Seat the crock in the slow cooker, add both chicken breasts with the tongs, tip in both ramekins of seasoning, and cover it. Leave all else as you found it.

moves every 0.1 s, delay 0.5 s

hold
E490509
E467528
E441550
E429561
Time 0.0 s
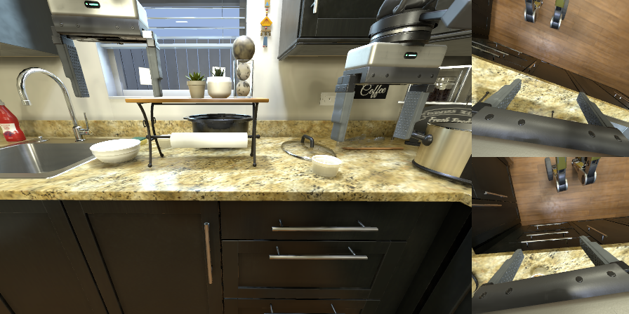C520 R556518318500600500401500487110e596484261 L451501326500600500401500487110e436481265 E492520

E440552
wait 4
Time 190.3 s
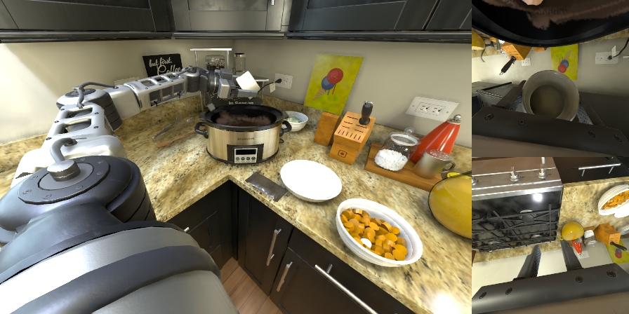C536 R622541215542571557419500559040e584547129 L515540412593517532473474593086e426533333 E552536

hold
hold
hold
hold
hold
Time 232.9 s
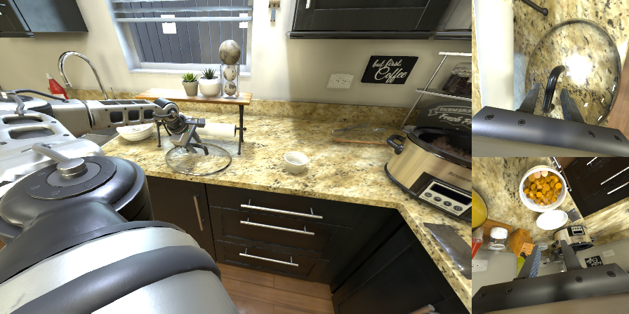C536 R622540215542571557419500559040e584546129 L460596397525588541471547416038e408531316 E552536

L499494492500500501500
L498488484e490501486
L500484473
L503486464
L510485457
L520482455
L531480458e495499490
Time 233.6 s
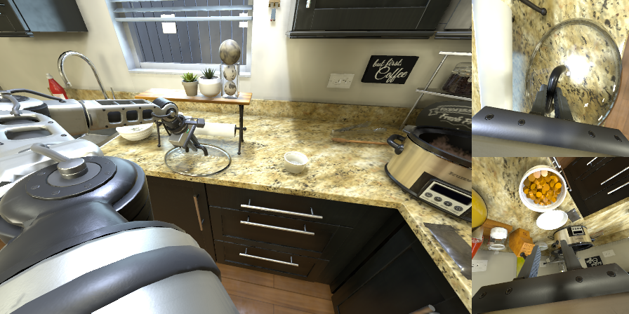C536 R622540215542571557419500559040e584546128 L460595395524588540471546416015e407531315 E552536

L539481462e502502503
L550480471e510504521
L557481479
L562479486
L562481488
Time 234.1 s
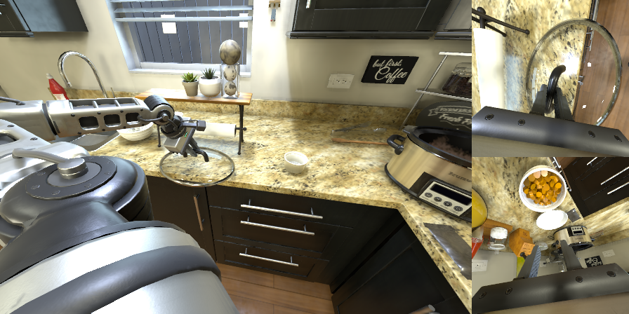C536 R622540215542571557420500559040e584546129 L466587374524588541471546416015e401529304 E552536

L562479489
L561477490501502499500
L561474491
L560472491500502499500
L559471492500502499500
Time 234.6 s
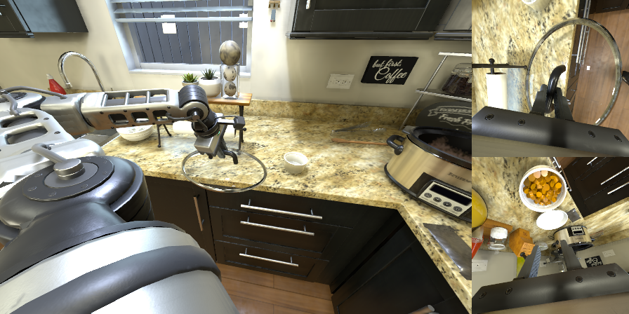C536 R622541215542571557420500559040e584546129 L494578361524588541471546416015e409531317 E552536

Re500499500 L558469493501503499500e562492518
L557467494501503499500e562486511
L556465495500503499500
L555466495500503499500
L555466495501503499500
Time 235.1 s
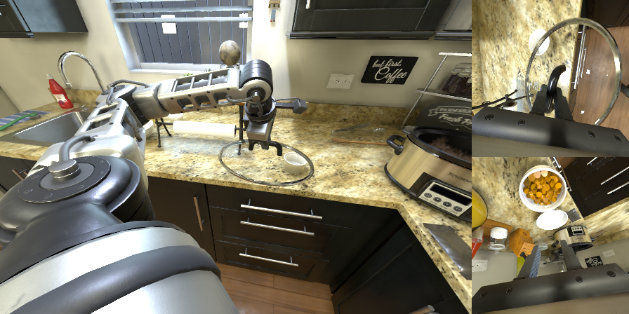C536 R622541215542571557420500559040e584546129 L526566356524588540470546417015e439534341 E552536

L553467494501503499500
L548469495501503499500
L537476497
L525483498501501500500
L512490499
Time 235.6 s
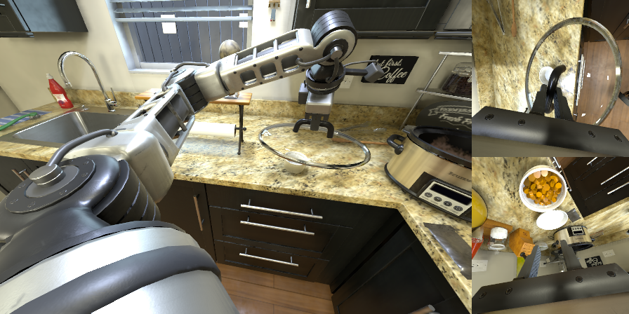C536 R622540215542571557420500559040e584546129 L557549354527588539466546418015e473527346 E552536

L503495500500501499500
L499498500
hold
E498500
E481500
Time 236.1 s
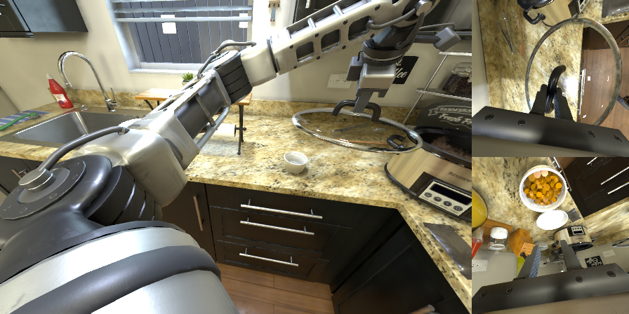C536 R622540215542571557420500559040e584546129 L577537352527588538463546419015e496518339 E552536

E453500
E426500
E414500
E425500
E452500
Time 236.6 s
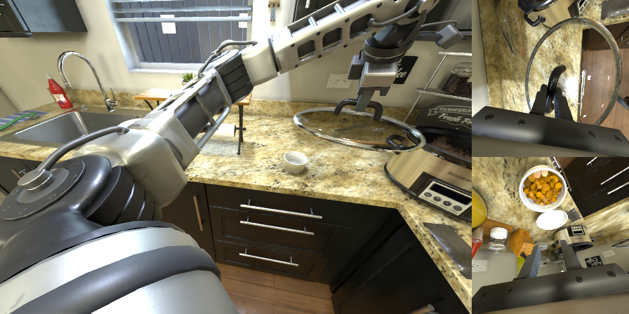C536 R622540215541571557419500559040e585546129 L577537353528588538463546419015e496518339 E552536

hold
hold
hold
hold
hold
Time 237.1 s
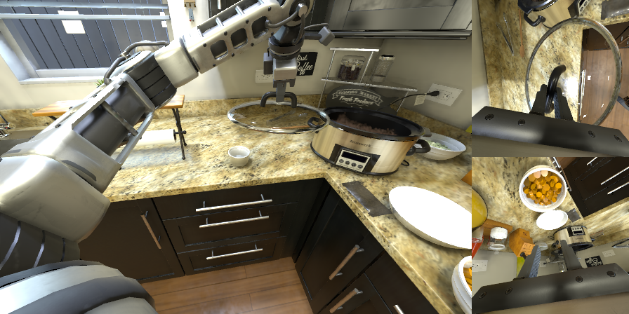C536 R618540260518571568403500526040e614546166 L527537372513588545494546412015e456518330 E531536

hold
B502500498
B508500489
B517500474
B527499459
R502501500 L503499500 B536498446
R502501499 L503498500 B543497436
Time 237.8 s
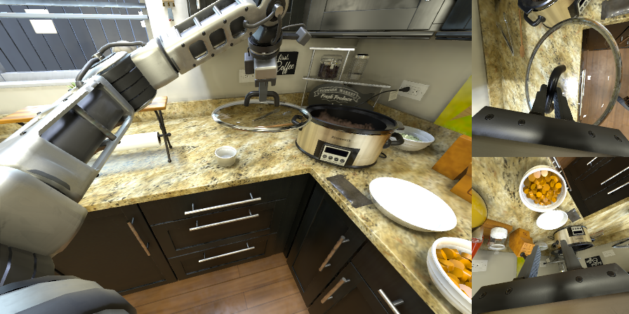C536 R616540266515571569402500521040e617546172 L519537373511588546499546411015e451518328 E528536

B546497431
R501500499 L501498499 B546497430
L500497498501500500500 B544497433
B540498440
B533499450
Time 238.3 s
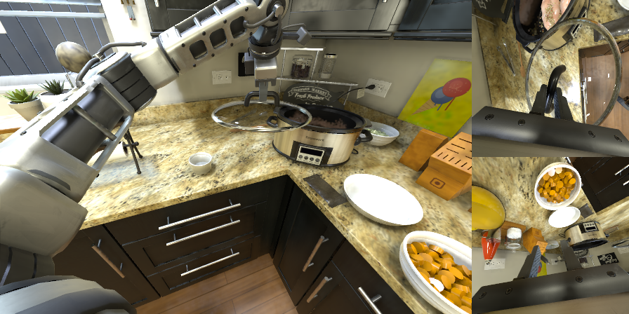C536 R616540266515571569402500521040e617546172 L520537373511588546499546411015e451518328 E528536

L498497499 B523499464
R498499499 L497497498 B513499480
hold
R498499500 L497497498
hold
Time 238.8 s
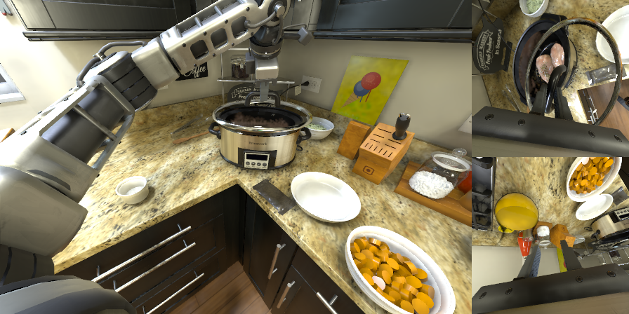C536 R617540265515571569402500521040e616547172 L520537373510588546499547412015e448518325 E528536

hold
hold
hold
hold
L495500510
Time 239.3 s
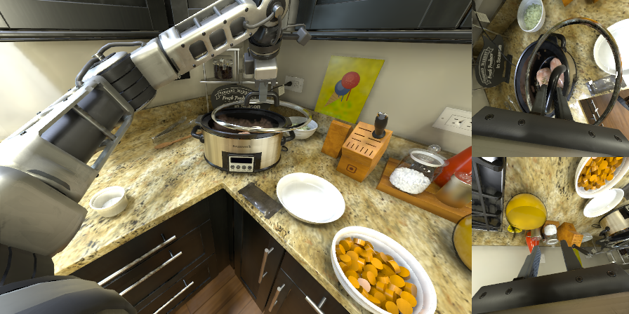C536 R616540266515571569402500521040e617546172 L519537373511588547499547412015e451518328 E528536

L490502523500501500500
L484505536500502500500
L483507542501502499500
L482509542501502499500
L484509539501502500500
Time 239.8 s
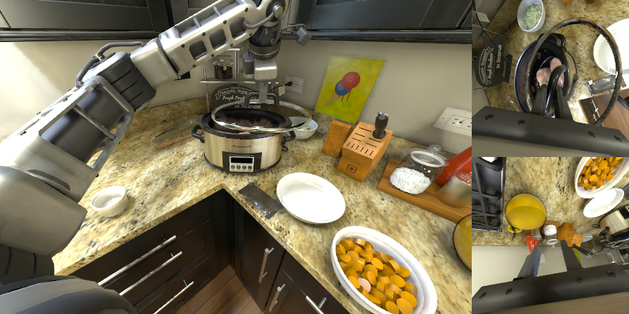C536 R616540266515571569402500521040e617546172 L519537373511588546499547412015e451518328 E528536

L487508531
L492505521501501500500
L496501510
hold
hold
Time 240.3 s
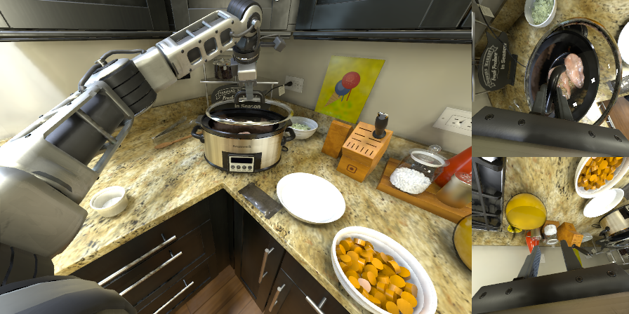C536 R616540266515571569402500521040e617546171 L511542394513588546495547412015e450520328 E528536

hold
hold
L500497498
hold
hold
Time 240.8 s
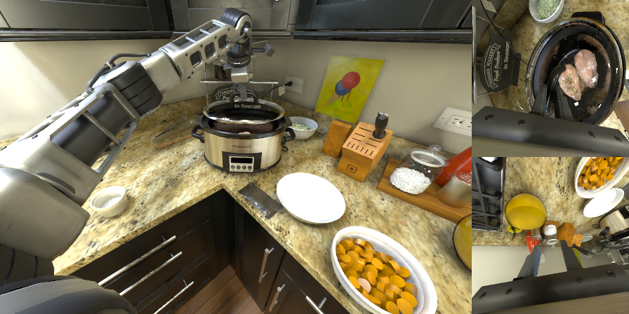C536 R616540266515571569402500521040e617546171 L508545402514588546494547412015e453521328 E528536

L500497499
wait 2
L501505497
L501513496500499500500
L500515497
L500510498
L501507498
L500505499
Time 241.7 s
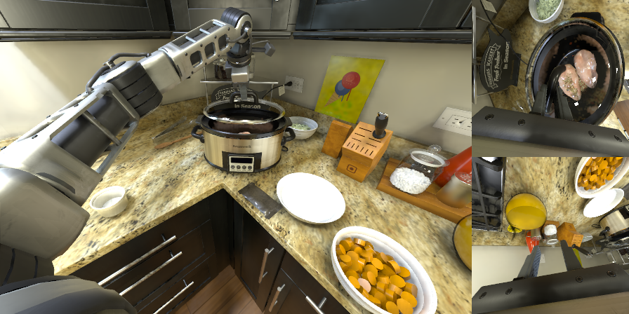C536 R616540266515571569402500521040e617546171 L508545402514588546494547412015e453521328 E528536

L500505499500500500500
L500505499
L500502499
hold
hold
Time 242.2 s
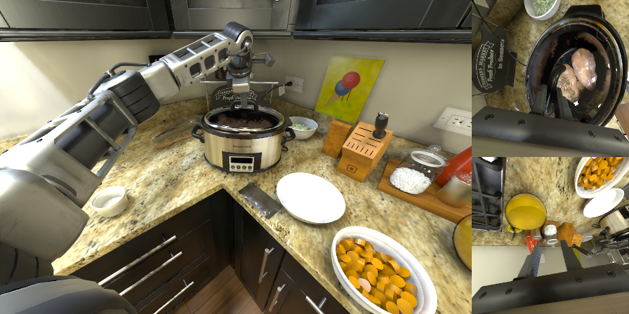C536 R616540266515571569402500521040e617546171 L508552401513588546495547412015e450525329 E528536

L500500500500500500529
hold
hold
hold
L499501500
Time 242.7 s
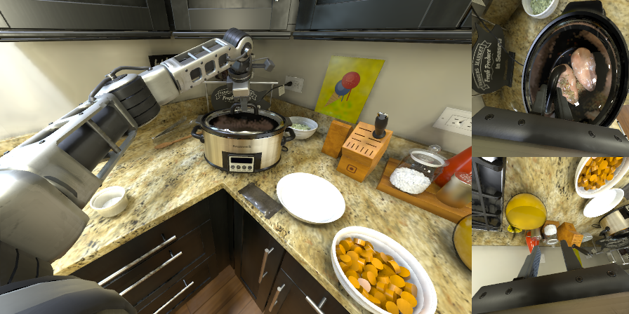C536 R616540266515571569402500521040e617546172 L508554401513588546495547412015e450526329 E528536

hold
L499494496
L498484491
L496472486
L494465481
L495466481
